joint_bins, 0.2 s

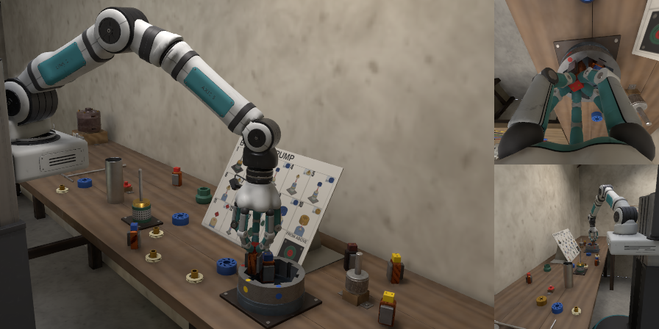R joints 69 52 74 -5 54 1, 274 -614 135, -6 -2 -100, 39 -92 -1, 16, tips 0 -16 146, 17 -6 146, 9 13 146, -10 13 145, -16 -6 146. Torso joints 724. Base. Camera -536 -1321 638, 71 65 -28, 68 -73 2

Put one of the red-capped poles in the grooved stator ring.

128 129 128 128 127 128 2 128 128 128 128 128 128 128 128 128 128 128 128 128 128 128 128 128 128 128
